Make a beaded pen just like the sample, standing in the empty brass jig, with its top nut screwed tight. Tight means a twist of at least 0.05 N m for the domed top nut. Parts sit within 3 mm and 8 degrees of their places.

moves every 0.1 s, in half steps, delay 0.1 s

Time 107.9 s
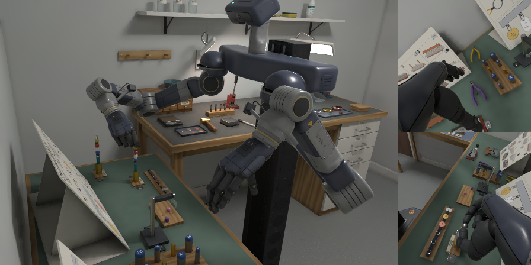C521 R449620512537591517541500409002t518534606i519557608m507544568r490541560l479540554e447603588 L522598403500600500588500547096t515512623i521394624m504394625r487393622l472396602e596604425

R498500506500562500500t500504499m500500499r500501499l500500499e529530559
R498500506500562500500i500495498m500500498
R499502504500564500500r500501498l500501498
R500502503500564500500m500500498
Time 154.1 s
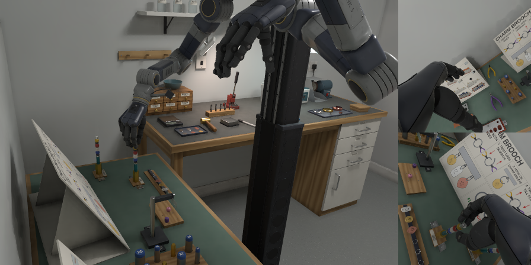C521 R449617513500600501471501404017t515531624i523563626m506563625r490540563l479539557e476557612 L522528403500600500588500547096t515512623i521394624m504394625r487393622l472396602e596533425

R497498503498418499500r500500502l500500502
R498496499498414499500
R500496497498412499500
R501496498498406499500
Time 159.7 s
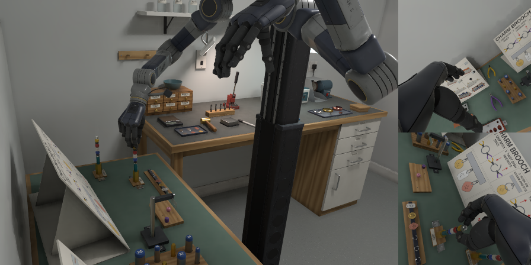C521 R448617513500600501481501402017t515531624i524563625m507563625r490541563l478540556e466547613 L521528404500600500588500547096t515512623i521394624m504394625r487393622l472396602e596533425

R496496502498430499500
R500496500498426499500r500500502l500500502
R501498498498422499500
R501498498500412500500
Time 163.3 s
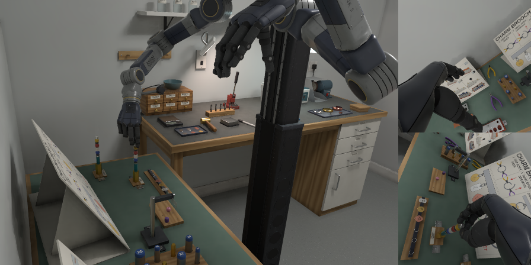C521 R448616513500600500513500401000t510540623i525560626m506549622r491541558l478541552e459541610 L522528404500600500588500547096t515512623i521394624m504394625r487393622l472396602e596533425

R500498500500414500500t502494501i499504499m500512502r500500502l500500502
R500498500498404499500t503494501m501514503r500500506l500500503
R503500500498400499500t504495501i499501499m501514503l500499503e464482403
R503498500500400500500t503497501i500499500m500504502r500499503l500500503
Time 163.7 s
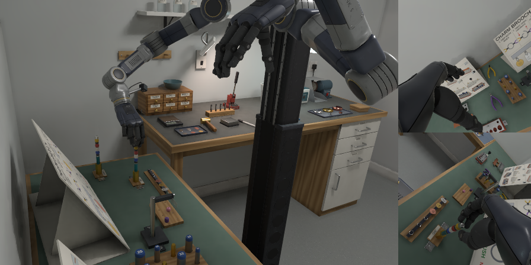C521 R447616513500600500570500429013t512534623i524564625m506560624r491540560l478541554e453541596 L521528404500600500588500547096t515512623i521394624m504394625r487393622l472396602e596533425

R500498500499400502500m500499500r499500502l500500502
R500500500500400500500m500497500r499500502l500500502e489474387
R502500501502400501500i500499500r500500502
R502498501500400503500t500505500i500495500m500495500r500500502l501499502
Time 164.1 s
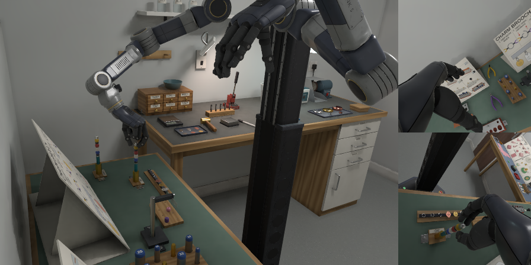C521 R448616512500600500600499498017t515531624i524563625m506564625r490540564l478540557e448535573 L522528403500600500588500547096t515512623i521394624m504394625r487393622l472396602e596533425

R500498503500402500500m500495500l501499502e511478414
R500498503500414500500t500505500i500495500m500495500
R500498503500452500500t500505500i500495500m500495500
R502500504502486501500t500505500i500495500m500495500
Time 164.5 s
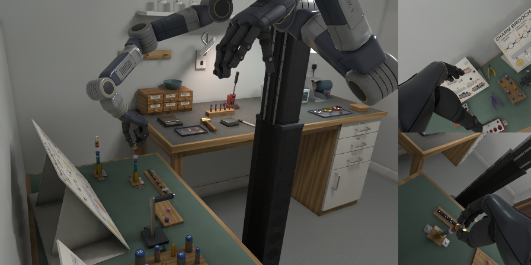C521 R448616512501600499573500568007t515536625i524558625m506558626r490540566l479539560e450531555 L522528403500600500588500547096t515512623i521394624m504394625r487393622l472396602e596533425

Rt500500499i500494500m500499500
Rt501506498i499498499m500498498
R500500503500512500500t501513496i498496498m499495497r500500497l500500498
R502500504500550500500t502519493i498495497m499492496
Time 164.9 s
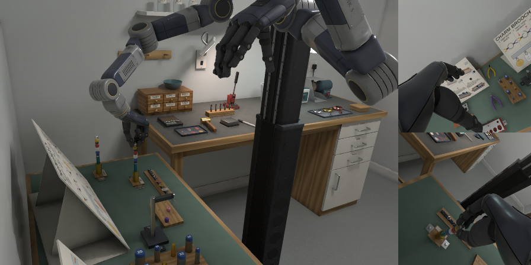C521 R448616512500600500572500569005t515536625i524555626m506557626r490540566l479539560e450530554 L522528404500600500588500547096t515512623i521394624m504394625r487393622l472396602e596533425

R502500504497584500500i498493496r500500497l501500497e487514558
R500500506497596500500i498491496m500491496r500500497l501501497
R500500506500598500500t504516494r500500497
R502498504500598500500i499493498r500500497l500500498e502522596
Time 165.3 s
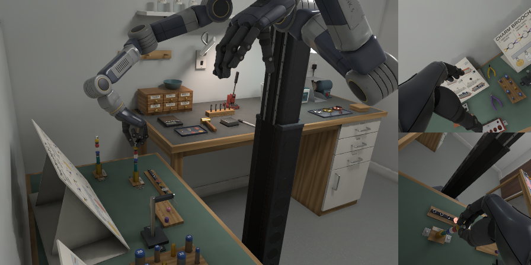C521 R447616512500600500597500522002t512540624i523555625m506557625r490540563l479539556e448533566 L522528403500600500588500547096t515512623i521394624m504394625r487393622l472396602e596533425

R502498504500598500500m499490495r500500497l500500498
R502500504498598499500e521522605
R502500504499598502500t506516494m499489495r500501497l500501498
R503498503499598502500e533516594
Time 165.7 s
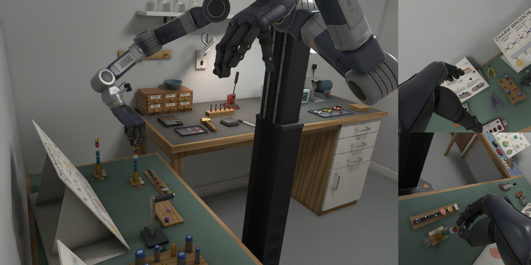C521 R447616513500600500586500449001t512540624i524554625m505557625r490540559l479540554e450539589 L522528404500600500588500547096t515512623i521394624m504394625r487393622l472396602e596533425

R503498503500596500500
R502500501500588500500r500501499l500501498e526498562
R502500501500578500500e529508549
R502498501497556500500
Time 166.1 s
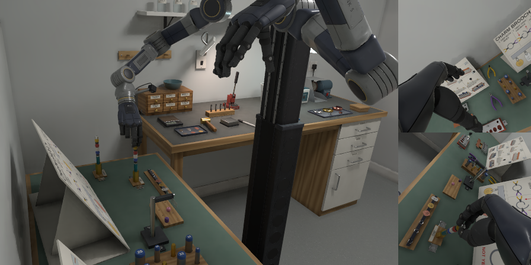C521 R448616513500600501531501405001t513540624i524554625m505557625r490541557l478541552e457540607 L522528404500600500588500547096t515512623i521394624m504394625r487393622l472396602e596533425

Rr499501499e518514513
R500498500500506500500
hold
hold
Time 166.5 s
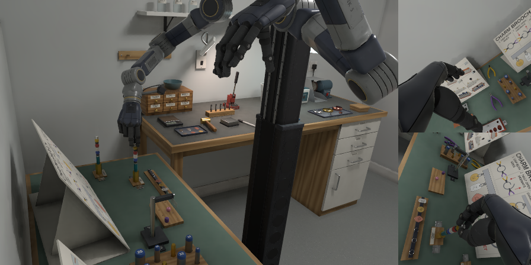C521 R448616513500600500506500400001t513540624i524554625m505557625r490542556l478542551e461543611 L522528404500600500588500547096t515512623i521394624m504394625r487393622l472396602e596533425

Rt506515495r500501500
Rt503507498i499497499m500495498
Rt500499500i500501500m500501500r500499500
Rt500499500i500502500m500502500r500499500
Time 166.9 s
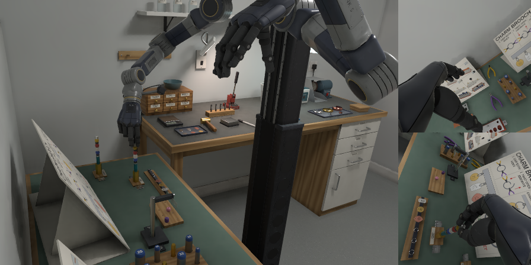C521 R448616513500600500507500400001t513539624i524554625m505556625r490542556l478542551e461543611 L522528404500600500588500547096t515512623i521394624m504394625r487393622l472396602e596533425

R502500501t500498500i500503500m500503500
Rt500497500i500504500m500504500
Rt501493500i500507500m500506500r500499502l500499502
Ri499507500r500499503l500499503
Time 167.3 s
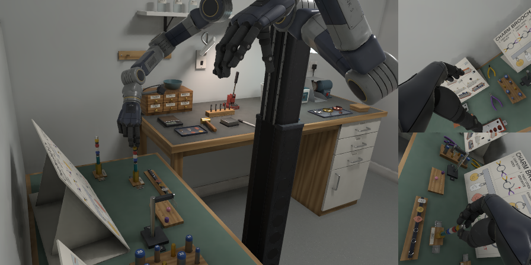C521 R448616513500600500507500400009t513536624i525558625m505561626r490541556l478542551e461543611 L522528403500600500588500547096t515512623i521394624m504394625r487393622l472396602e596533425

Rt502495500i499504500m501502499r500499507l501498506
Rl500500504
Rl500500502
Rr500501503l500500502
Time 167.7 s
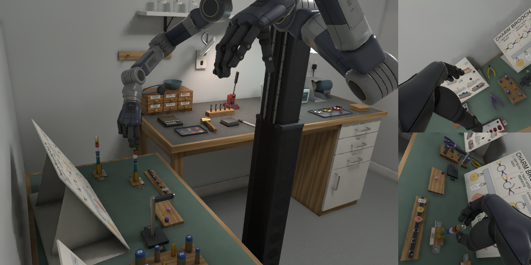C521 R448616513500600500507500400019t515530624i524564625m506564625r490540562l478540556e461543611 L522528404500600500588500547096t515512623i521394624m504394625r487393622l472396602e596533425

Rr500500502
Rr500500502
Rl501500501
Rr500500501l501499502
Rt500504500i500496500m500496500
hold
Ri500496500m500496500
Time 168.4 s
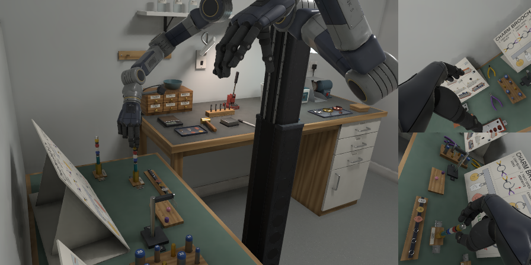C521 R448616513500600500507500400017t515531624i524563625m506563625r490540566l479539559e461543611 L522528404500600500588500547096t515512623i521394624m504394625r487393622l472396602e596533425

Rt500504500i500496500m500496500
Ri500496500m500496500
Rt500503500i500496500m500496500
Rt500499500i500496500m500495500
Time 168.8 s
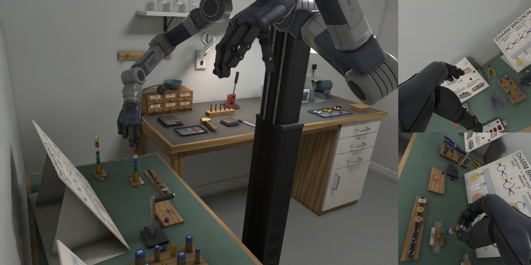C521 R448616513500600500507500400007t515535624i524558625m506558625r490540566l479539560e461543611 L522528404500600500588500547096t515512623i521394624m504394625r487393622l472396602e596533425

Rt500501500i499500500m499500500
Rt501506498i499499499m500499499r500500499l500500499
Rt501508498r500500497l500500497
Ri500498499m500498499
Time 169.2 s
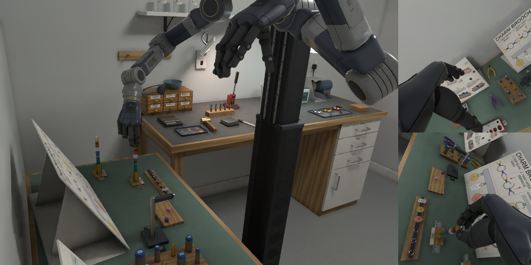C521 R448616513500600500507500400006t515535624i523556625m506556625r490540566l479539560e461543611 L522528404500600500588500547096t515512623i521394624m504394625r487393622l472396602e596533425

Rt500505499i500497499m500497499r500500497
Ri500496499r500500497l501501498
Rl501501498
Rr500501497
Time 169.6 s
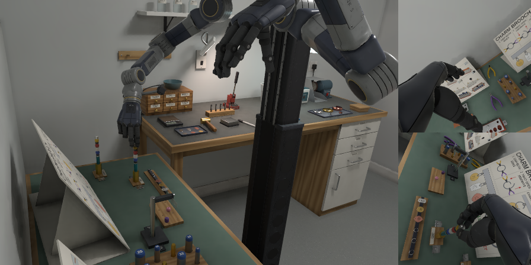C521 R448616513500600500507500400005t515537624i524556625m506556625r490540562l479539556e461543611 L522528404500600500588500547096t515512623i521394624m504394625r487393622l472396602e596533425

Ri499498499l500501498
R502498504
Rt500502500i500499500m500499500l500500499
Rt500499500i501500500m500501500r500499501l500499501
Rt500498500i500501500m500502500
